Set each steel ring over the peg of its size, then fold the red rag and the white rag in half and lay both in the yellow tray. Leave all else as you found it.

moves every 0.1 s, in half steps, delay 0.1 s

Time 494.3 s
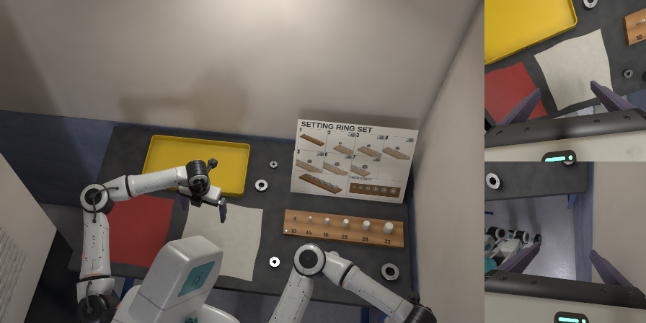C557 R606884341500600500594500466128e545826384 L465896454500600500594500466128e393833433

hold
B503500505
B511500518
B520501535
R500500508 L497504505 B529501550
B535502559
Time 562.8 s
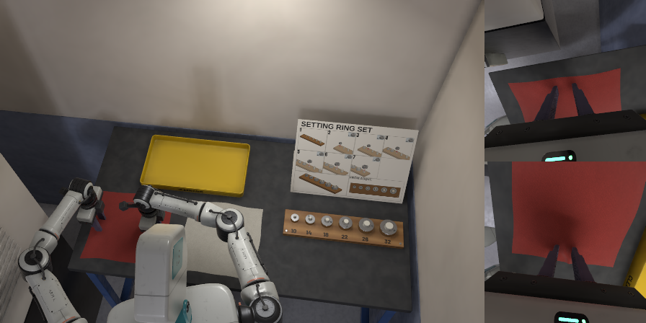C557 R420935455500600500515500599029e489863428 L366935463499600500515500599029e350853392

R500508500500500500490 L501508502498500499490
R500508500500500500490 L501508502500500500490
R500508500500500500490 L499508498500500500490
L499508498499500498491
R501508502500500500490 L499508498499500498495
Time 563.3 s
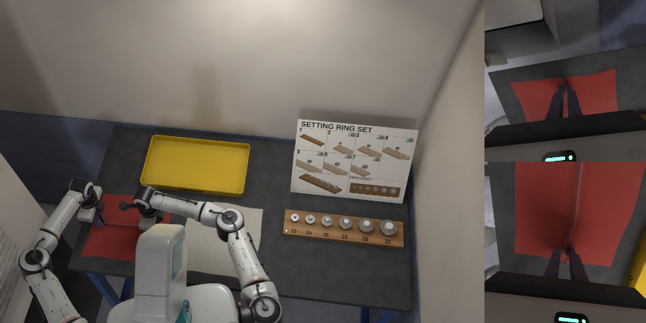C557 R420935455500600500515500599020e489863428 L366935464500600500515500599009e350853392

R501508502500500500490
R501508502500500500495 L499508498498500501500
R501508502500500500495
R501508502500500500495
hold
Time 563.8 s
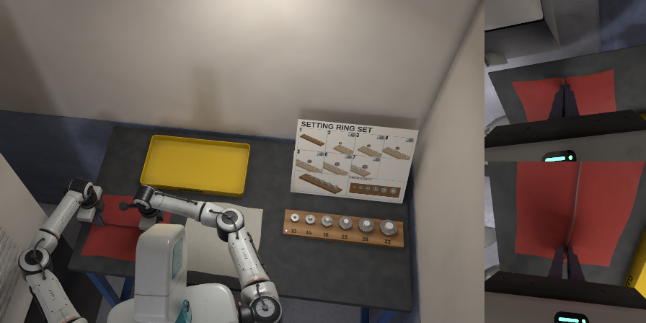C557 R420935455500600500515500599010e489863428 L366935464500600500515500599002e350853392

hold
hold
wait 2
R501488502 L499488498
R501468502 L499468498
R500442500e504464505 L498442501
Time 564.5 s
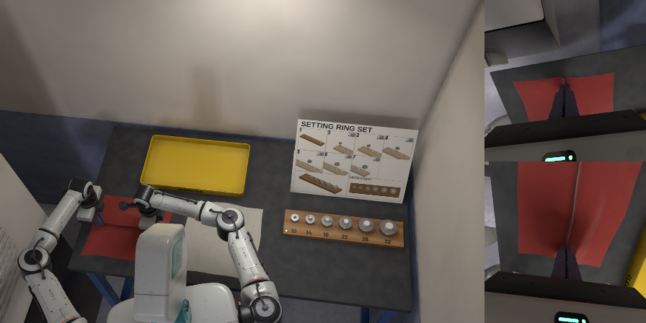C557 R419933455500600500515500599003e489863428 L366933463500600500515500599002e350853392

R502426499e499458504 L500426500
R502420499e503456503 L500420500
R502422499 L500420500
R502422499 L500420500
R500418500 L498418501
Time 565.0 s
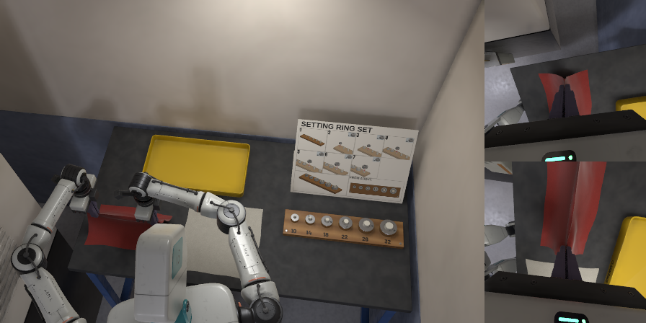C557 R420913455500600500515500599003e490852429 L366913463500600500515500599002e349844390

R500422500 L499424498
R500428500 L500428500
R500444500 L501444502e513466500
R500462500 L500462500e509476502
R500482500 L498482501
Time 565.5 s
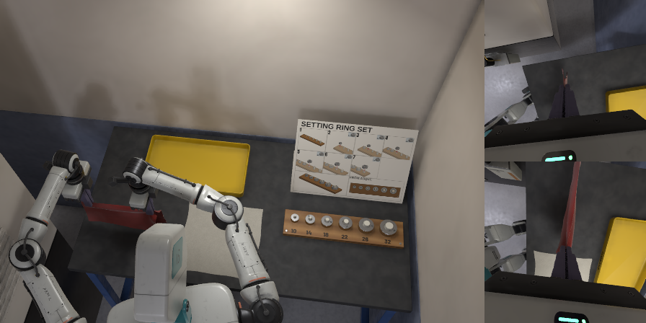C557 R420894455500600500515500599003e488842427 L366894463500600500515500599002e351835390

R500496500 L498496501
hold
hold
B504500496
B515500485
